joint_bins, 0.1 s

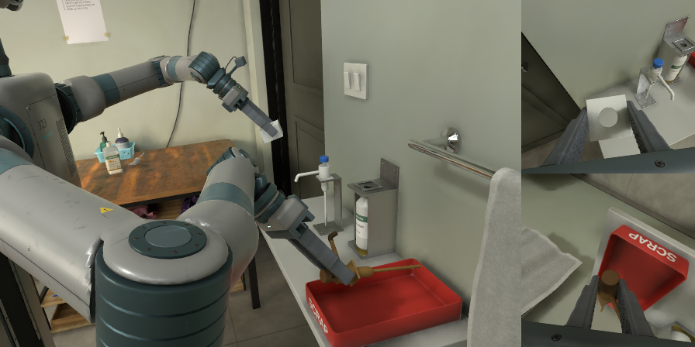R joints 77 52 -90 129 -144 97 59, 616 -313 123, 61 -29 -74, -13 88 -45, 29. L joints 99 55 -91 128 -120 70 -116, 644 210 271, 66 -18 -73, -26 -97 0, 57. Torso joints 687. Base. Camera 391 -816 522, 18 92 -34, 97 -23 -9

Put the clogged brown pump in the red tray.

126 128 127 125 126 125 127 39 128 128 128 128 128 128 128 94 128 128 128 128
